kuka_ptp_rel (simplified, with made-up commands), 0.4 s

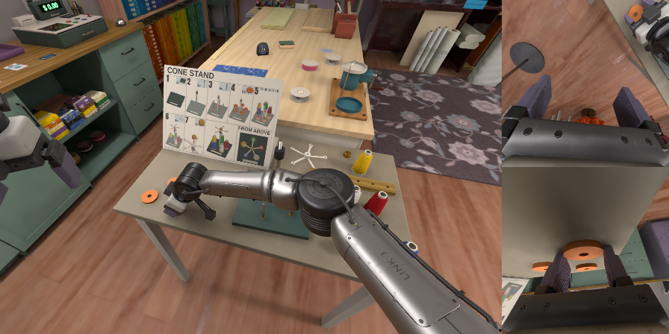R joints 81 6 -102 58 -90 43 -2, 680 62 21, 32 43 -85, -81 59 0, 51. L joints 118 38 -102 87 112 -97 49, 556 217 334, 0 0 -100, 0 -100 0, 94. Torso joints 578. Base. Head -20 47. Camera 235 -27 607, 64 -23 -73, -34 -94 0

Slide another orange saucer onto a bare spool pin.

R: PTP_REL {A1 3.43, A2 2.14, A3 2.65, A4 2.99, A5 3.30, A6 4.26, A7 -4.46}
R: GRIP(45.0)
